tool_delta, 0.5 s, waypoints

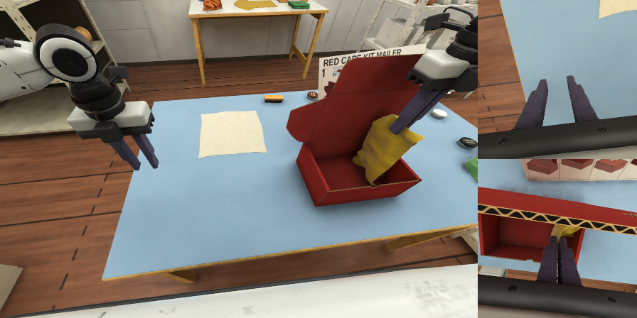R 398 291 329, 0 100 0, 99 0 13, 3. L -242 360 270, 0 100 0, 99 0 14, 35. Base. Head -6 52. Camera 487, 0 78 62, 100 0 0

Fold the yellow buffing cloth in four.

R500467528500500500499 L500500500500500500500 B500500500
